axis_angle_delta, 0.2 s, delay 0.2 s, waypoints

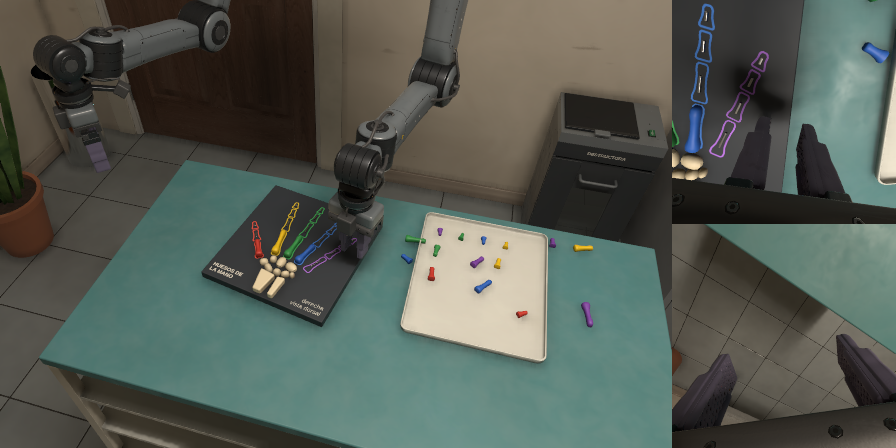R 583 -276 187, 0 1 -100, 52 85 1, 94. L 448 263 74, 0 0 -100, 1 100 0, 27. Base. Camera 1099 608 892, -60 -36 -72, -51 86 0

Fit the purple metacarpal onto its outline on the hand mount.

right position: 0.0 0.0 0.0; rotation: -0.25 -0.17 0.95 0.8
left position: -3.1 11.1 0.0; rotation: 0.01 0.06 1.00 6.1
base: 0.0 0.0 0.0
